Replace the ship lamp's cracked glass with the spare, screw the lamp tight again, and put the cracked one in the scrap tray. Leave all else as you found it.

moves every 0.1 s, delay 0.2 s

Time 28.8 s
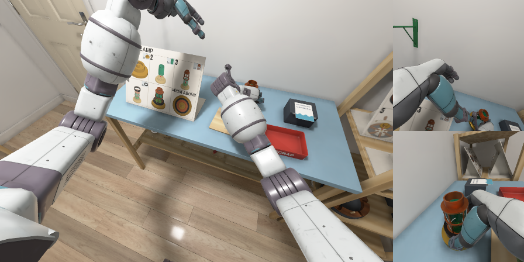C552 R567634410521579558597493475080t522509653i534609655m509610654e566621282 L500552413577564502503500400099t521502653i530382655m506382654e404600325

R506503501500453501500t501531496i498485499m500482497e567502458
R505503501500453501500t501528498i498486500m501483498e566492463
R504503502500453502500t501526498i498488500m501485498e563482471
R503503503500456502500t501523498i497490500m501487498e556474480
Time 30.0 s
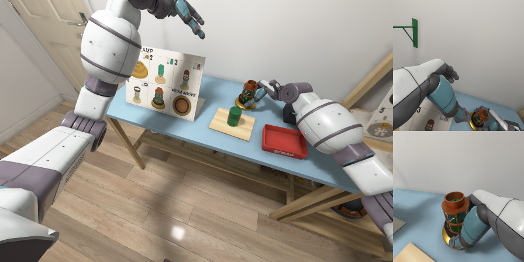C552 R569634411441579518520493598080t521509653i535608654m508611654e621603262 L500552413576564502503500400099t521502653i530382655m506382654e404600326

R497503505499469500500
R496503505499468500500t502522499
R496502504499470500500
R496502503499475500500
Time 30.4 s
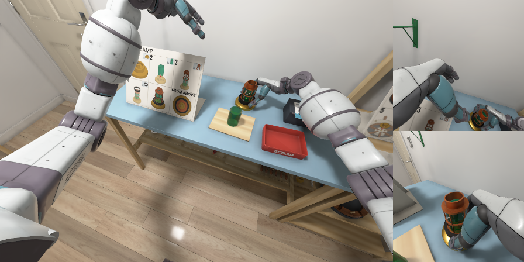C552 R569634411439579493480493598080t521508653i534607655m508610655e614598274 L500552413576565502503500400099t521502653i530382655m506382654e404600326

R496502503499479499500
R496502501499485499500
R495502500499492499500t501524499i498490500m502487498
hold
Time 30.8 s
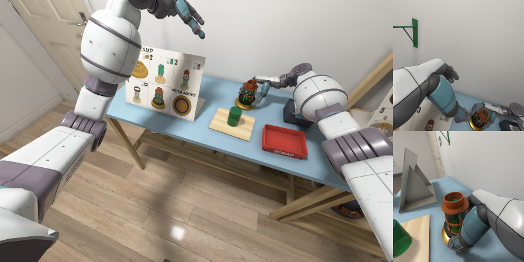C552 R569634412444578474449493586080t522508653i534606655m508609655e598586293 L500552413576565502503500400099t521502653i530382655m506382654e404600326

R497502499
hold
Rt501518499i498493500m501490499
Rt500506500i499497500m500496500
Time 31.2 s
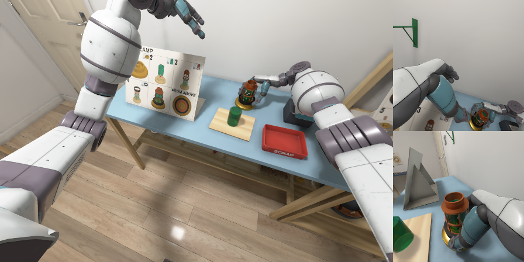C552 R569634411445579471446493584080t521508653i534606655m508609654e593580298 L500552413576564502503500400099t521502653i530382655m506382654e404600326

R497501500t500499500i500501500m500501500
hold
R498500500499502500500t501500500i500501500
R500501499499508500500t501500500i500501500m500501500
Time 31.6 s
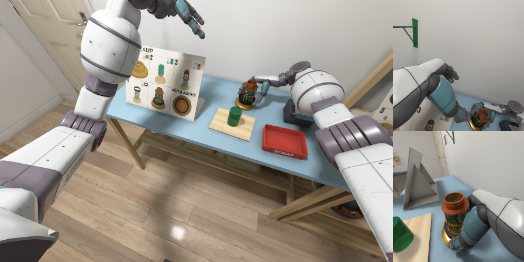C552 R569634412445579471446493584083t520505653i534607655m508610655e593580299 L500552413576564502503500400099t521502653i530382655m506382654e404600326

R501500498500515500500t501499500i500503500m500503500
R502500496500522500500t501495500i500508500m500507500e546536452
R501499495500527500500m501505500e546532449
R500500495500529500500t500497500m501502500e542526450
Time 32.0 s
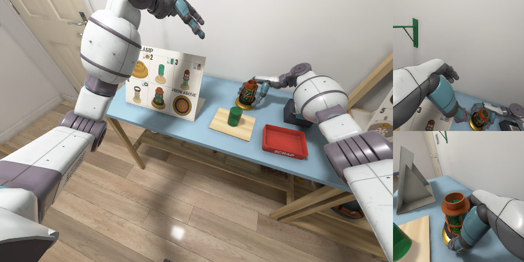C552 R568634411443579478458494591087t521504653i534610655m508612655e600587291 L500552413577564502503500400099t521502653i530382655m506382654e404600325

R499501495501530501500i499501500e535520455
R499501496501529501500e526518461
R499500496501529501500e515520467
R498501496500529500500e508520473
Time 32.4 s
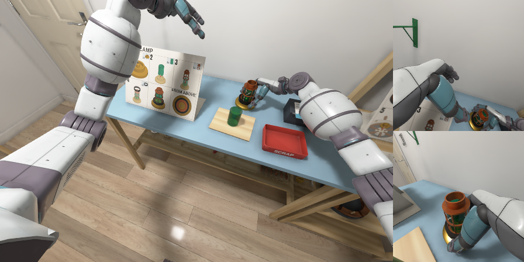C552 R569634411439579502497495600096t521499653i534616655m509616655e616597272 L500552413577564502503500400099t521502653i530382655m506382654e404600326

R498500497500529500500
R498499497500529500500
R498501497500530500500
R498501498500533499500
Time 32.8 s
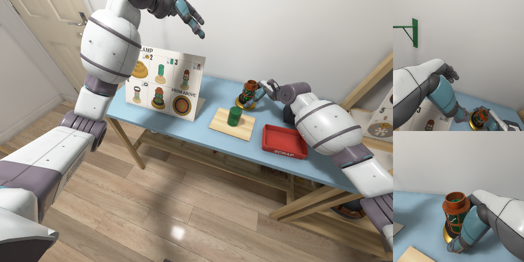C552 R568634411444579526536495593096t521499653i533616655m509616655e621604261 L500552413577564502503500400099t521502653i530382655m506382654e404600326

R497501499500536499500
R496501499500540499500
R496501499500545499500e443527521
R495501500499549498500e435518533
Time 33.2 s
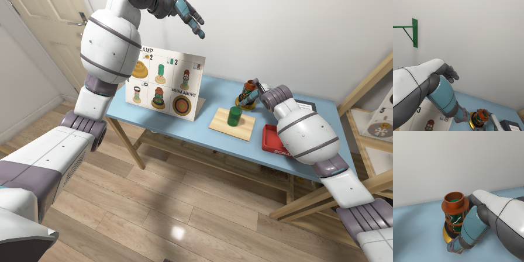C552 R568634410461578549574495567096t521499653i533616655m509616655e611616258 L500552413576564502503500400099t521502653i530382655m506382654e404600326

R495501501499551498500e435503544
R494502501499550499500e433492548
R494501502499547498500e433483549
R494500502498540499500e438479544
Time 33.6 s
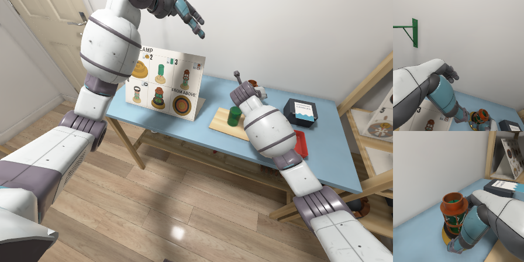C552 R568633410499578563600495508096t521500653i533616655m509616655e588624269 L500552413576564502503500400099t521502653i530382655m506382654e404600326

R495500501498531499500e451479536
R498500500498520499500
R499501499498510499500
hold
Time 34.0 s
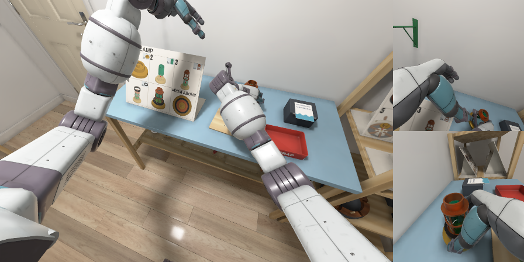C552 R567633410529578556591495459096t521500653i533616655m509616655e566618285 L500552413576564502503500400099t521502653i530382655m506382654e404600325

hold
R500501500
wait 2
Rt500505500i500497500m500497500
R500500500500499500500t500508500i500493500m500493500
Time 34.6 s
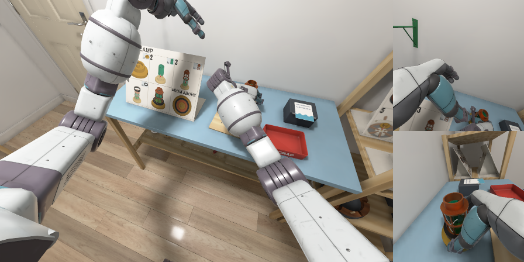C552 R567634410532579553589494455096t521500653i533616655m509616655e562616288 L500552413576564502503500400099t521502653i530382655m506382654e404600325

Rt500506500i500490500m500490500
R500501499t500506500i500495500m500495500
R500501499500498500500t500502500i500501500m500500499
R500501500500495500500t500516500i500495500m500494499
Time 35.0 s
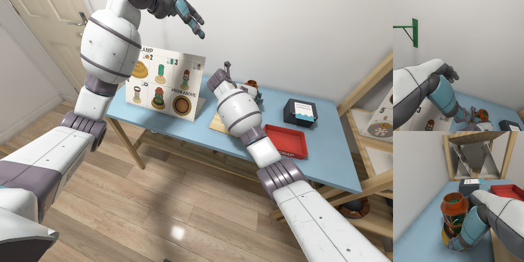C552 R567634410532579553589494456084t521505653i533609655m509609655e562616288 L500552413576564502503500400099t521502653i530382655m506382654e404600326

R501501500500488500500t501530498i499486500m500487498
R502502499500480500500t501540495i499480499m500481497
R504502498500469500500t501535496i499481499m500482498e548518467
R505503499500460500500m500481498e561516459
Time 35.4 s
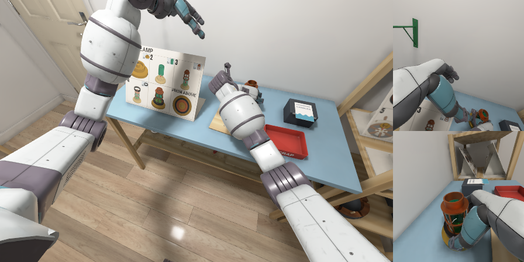C552 R567634410526579556594494466081t522508653i534609655m509610654e565618286 L500552413577564502503500400099t521502653i530382655m506382654e404600325

R506503499500455501500t501531497i498482499m500483498e568509456
R506503500500453501500t500528497i498484499m500484498e568500458
R505503501500452501500t500526498i498486500m500486498e566490462
R503503502500453501500t500524499e562481470
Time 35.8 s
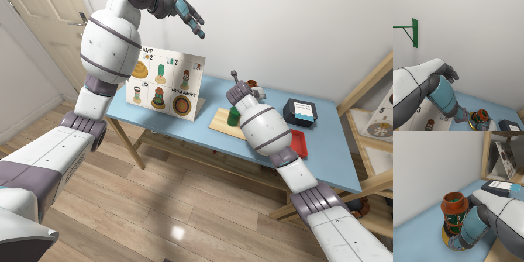C552 R568634411493579561598494519080t522508653i534609654m509610654e586623272 L500552413577564502503500400099t521502653i530382655m506382654e404600326

R502503502500456501500t499522499i498487500m500487499
R501503502500459501500
R500503503500463502500i499486500m500486499
R500503503500467502500t500524498i499484500m500484498e528465504
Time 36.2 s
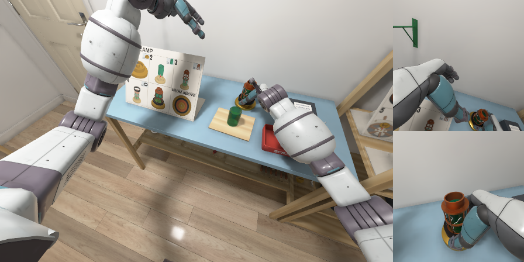C552 R568634411460579546569493572081t522509653i534610654m509611654e610616260 L500552413576564502503500400099t521502653i530382655m506382654e404600326

R499504502500470502500
R499504503500472501500t501525498i498484500
R499503503500472501500
R499503503500472501500
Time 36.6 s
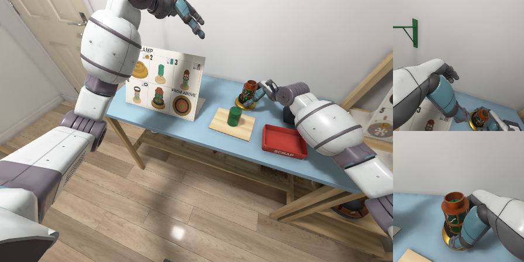C552 R569634411445579526535494593080t521509653i535610654m509611654e622603261 L500552413576564502503500400099t521502653i530382655m506382654e404600326

R498503504500472501500
R498503504500471500500
R497503504500470500500
R497503504500469500500
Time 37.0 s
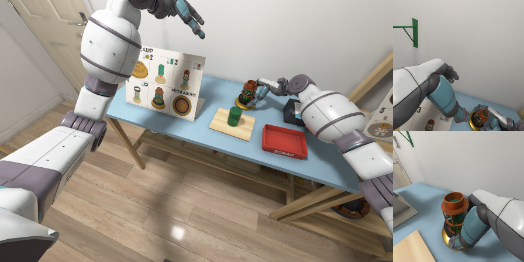C552 R569634411438579501493494600080t522509653i534609655m509610654e619597270 L500552413576565502503500400099t521502653i530382655m506382654e404600326

R497502504500473500500
R497502503500478499500
R497502502500483499500
R497502500
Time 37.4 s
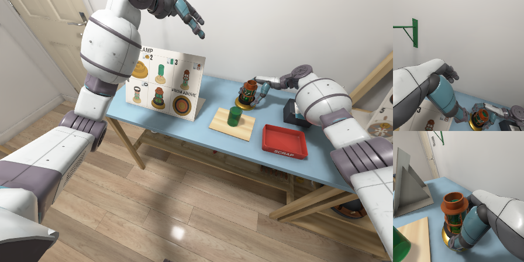C552 R569634412442578478456493590080t522508653i534609655m509610654e604589288 L500552413576565502503500400099t521502653i530382655m506382654e404600325

R497502500499496500500
hold
hold
R498502499500500499500t500524499i499488500m500488499
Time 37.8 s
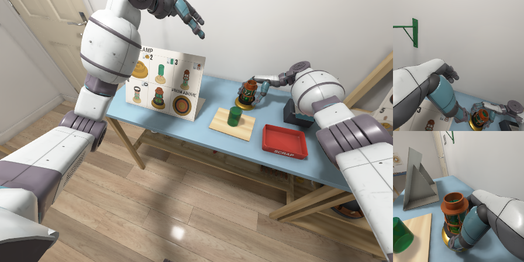C552 R568634412445578471446494584080t522508653i534608655m509609654e593580299 L500552413576564502503500400099t521502653i530382655m506382654e404600325

R498501499t500511500i499494500m500494500
R498500499t501500500i500501500m500500501
R499500499500501500500t500499500m500501500
R499500498500507500500i500501500
